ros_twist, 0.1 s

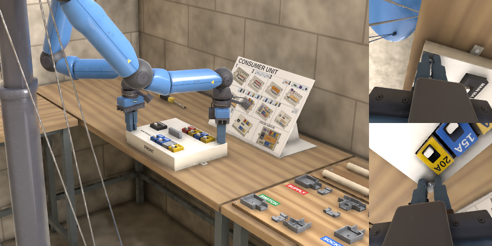R 572 -24 64, 0 0 -100, 10 100 0, 16. L 258 127 63, 0 0 -100, 80 60 0, 8. Base. Camera 233 -1941 850, 10 93 -35, 99 -11 0

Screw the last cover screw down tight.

right_twist: {linear: {x: 0.000, y: 0.000, z: 0.000}, angular: {x: 0.00, y: 0.00, z: 0.00}}
right_gripper: {position: 0.000}
left_twist: {linear: {x: 0.000, y: 0.000, z: 0.000}, angular: {x: 0.00, y: 0.00, z: 0.00}}
left_gripper: {position: 0.000}
cmd_vel: {linear: {x: 0.000, y: 0.000}, angular: {z: 0.00}}
